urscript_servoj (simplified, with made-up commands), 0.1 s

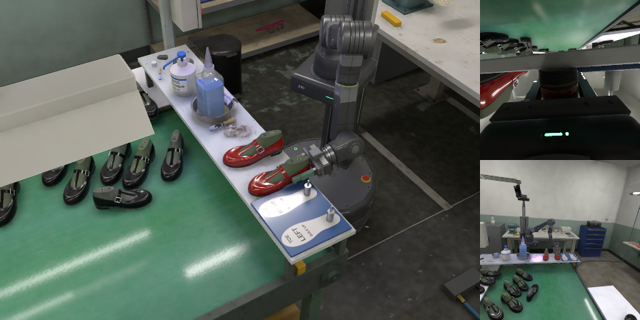R joints -32 70 95 -111 72 -14, 649 159 33, 82 -54 -21, 55 83 0, 60. Torso joints 497. Base. Camera 1737 716 1243, -59 -42 -69, -57 82 -1
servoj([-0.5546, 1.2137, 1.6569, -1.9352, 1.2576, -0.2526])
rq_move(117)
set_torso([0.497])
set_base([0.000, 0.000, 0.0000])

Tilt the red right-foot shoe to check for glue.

servoj([-0.5567, 1.1770, 1.6735, -1.9268, 1.2510, -0.2736])
rq_move(140)
set_base([0.000, 0.000, 0.0001])
